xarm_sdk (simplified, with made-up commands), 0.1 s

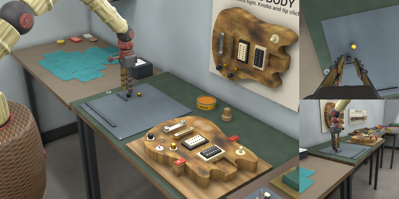R 681 294 874, 0 -1 -100, 1 -100 1, 34. Base. Camera 60 -1233 1695, 38 79 -47, 90 -44 -2
arm.set_servo_cartesian([680.8, 293.5, 874.2, 179.7, 0.1, 0.5])
arm.set_gripper_position(220)
base.move(0.0, 0.0, 0.0)

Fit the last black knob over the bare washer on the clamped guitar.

arm.set_servo_cartesian([679.9, 293.4, 863.2, 179.7, 0.1, 0.5])
base.move(-0.1, 0.0, 0.0)
